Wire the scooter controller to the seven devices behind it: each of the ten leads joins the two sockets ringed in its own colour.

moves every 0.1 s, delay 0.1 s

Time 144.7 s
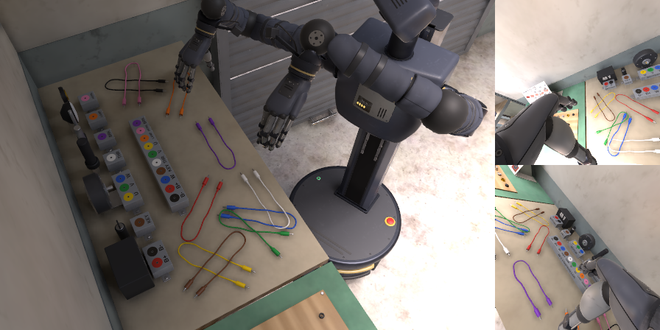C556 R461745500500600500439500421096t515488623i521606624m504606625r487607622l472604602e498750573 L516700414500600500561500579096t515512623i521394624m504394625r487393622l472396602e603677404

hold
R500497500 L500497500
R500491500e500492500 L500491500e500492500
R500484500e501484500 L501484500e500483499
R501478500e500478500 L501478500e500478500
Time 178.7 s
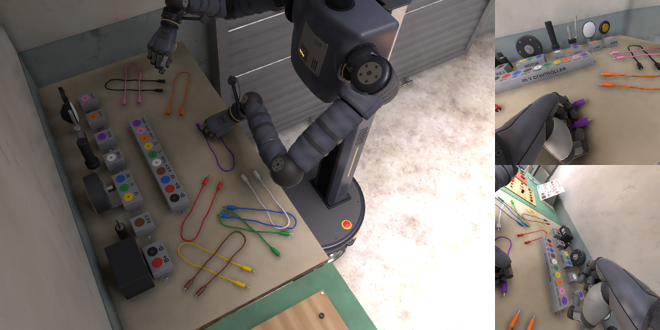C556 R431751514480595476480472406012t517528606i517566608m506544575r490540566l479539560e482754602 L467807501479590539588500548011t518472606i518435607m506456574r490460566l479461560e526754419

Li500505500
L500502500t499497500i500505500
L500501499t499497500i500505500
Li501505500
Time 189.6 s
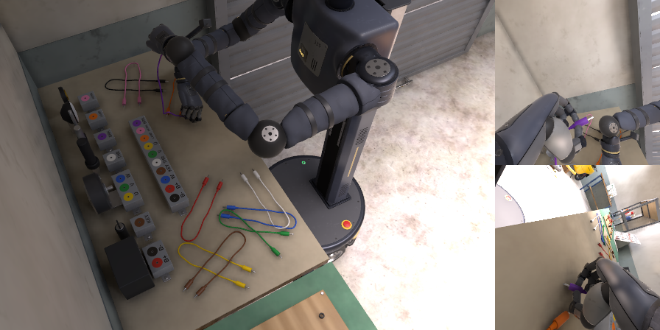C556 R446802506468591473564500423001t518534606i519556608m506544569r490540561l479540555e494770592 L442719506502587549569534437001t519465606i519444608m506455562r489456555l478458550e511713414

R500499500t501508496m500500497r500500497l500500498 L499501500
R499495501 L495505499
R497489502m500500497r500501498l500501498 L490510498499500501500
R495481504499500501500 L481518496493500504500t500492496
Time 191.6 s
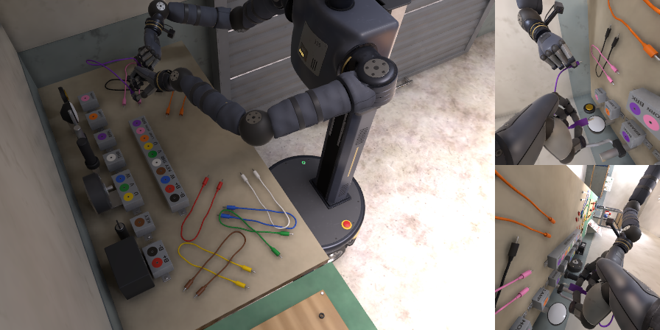C556 R401770538429546446560499420001t518534606i519556608m506545563r490543556l478542551e492765598 L403763497416548473532502405001t518466606i519444608m506455562r489456555l478458550e506726431

R489521508497501505500 L495532498t502487493i502512492
R496518503499501503500 L497521499t501491496i501509495
R499511501500501502500 L498512499t501492496i501508495
R501505500 L499506499
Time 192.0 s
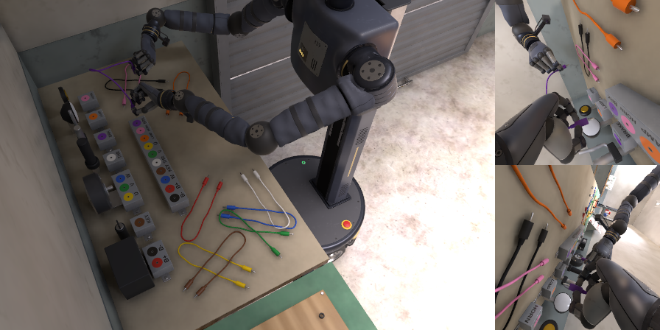C556 R395779542425536445559500419001t518534606i519556608m506545563r490543556l478542551e492768594 L400777496411536473528498404001t518466606i519444608m506455562r489456555l478458550e510741436

hold
hold
R500500500
hold
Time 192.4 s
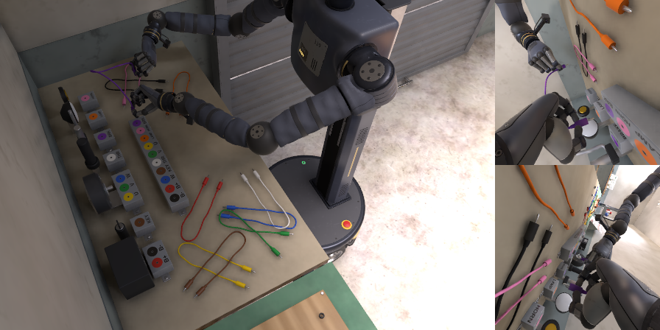C556 R395780542425536445559500419001t518534606i519556608m506545563r490543556l478542551e492768594 L400778496411536473528499404001t518466606i519444608m506455562r489456555l478458550e510741437

hold
hold
L500498499
hold
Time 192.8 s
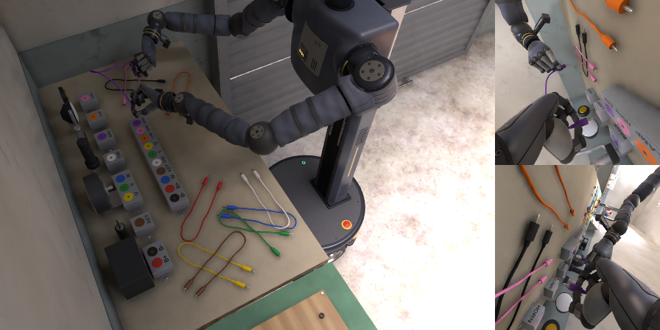C556 R395780542425536445559500419001t518534606i519556608m506545563r490543556l478542551e492768594 L400778496411536473528499404001t518466606i519444608m506455562r489456555l478458550e510741436

L500500500
hold
hold
hold
L500505500501500499500
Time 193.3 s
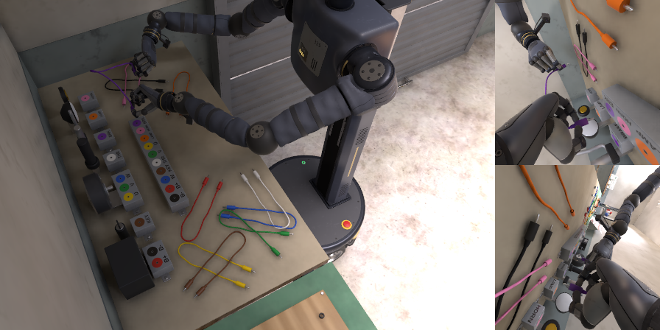C556 R395780542425536445559500419001t518534606i519556608m506545563r490543556l478542551e492768594 L400778496411536473528498404001t518466606i519444608m506455562r489456555l478458550e510741437

L500510500502500498500
L500512500502500497500
L500512500502500497500
L500512499502500498500
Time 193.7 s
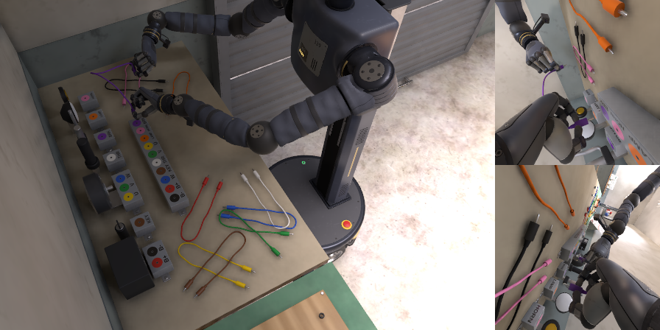C556 R395780542425536445559500419001t518534606i519556608m506545563r490543556l478542551e492768594 L400781496412539474528500404001t518466606i519444608m506455562r489456555l478458550e510742438

L500512499502500498500
L500509500501500498500
L500506500
L500503500
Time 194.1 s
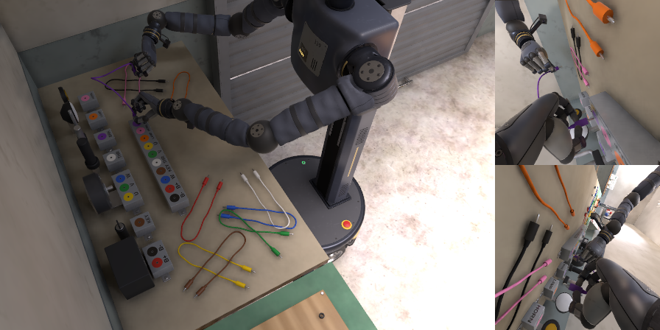C556 R395780542425536445559500419001t518534606i519556608m506545563r490543556l478542551e492768594 L400787496413543475528501404001t518466606i519444608m506455562r489456555l478458550e510743440

L500503500
L500504500t502490495i502509494
L500505500t502488494i502511493
L500505499t503486493i503513492
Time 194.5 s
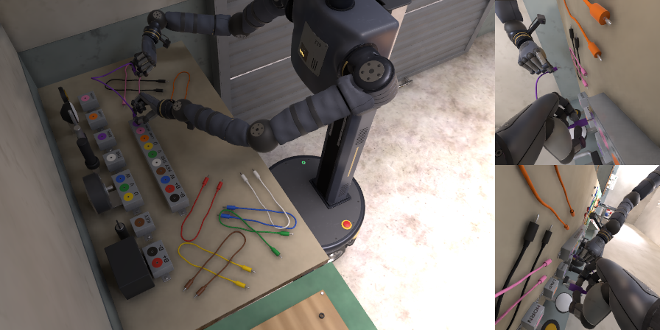C556 R395780542425536445559500419001t518534606i519556608m506545563r490543556l478542551e492768594 L400788496413543475528501404001t518466606i519444608m506455562r489456555l478458550e510744441

L501504498t502488494i501512493
L501504497t503486493i500514491
Lt504485492i503515491
Lt504483491i504516490
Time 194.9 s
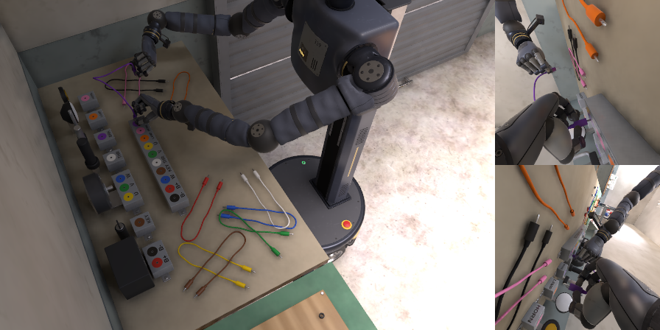C556 R395780542425536445559500419001t518534606i519556608m506545563r490543556l478542551e492768594 L400789496413543475528501404001t517465606i519444608m506455562r489456555l478458550e511745441

Lt504482490i504517489
hold
hold
hold
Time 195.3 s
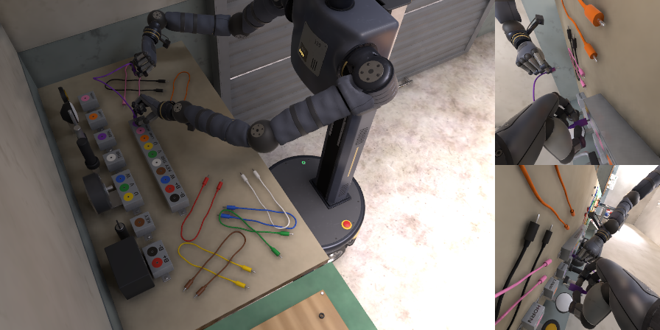C556 R395780542425536445559500419001t518534606i519556608m506545563r490543556l478542551e492768594 L400789496413543475528501404001t517465606i519444608m506455562r489456555l478458550e511745441

L500502500
L499504500t505475483i506523481m500500501r500500501
L499506498t506471479i507526477
L500508497t506470478i507527476
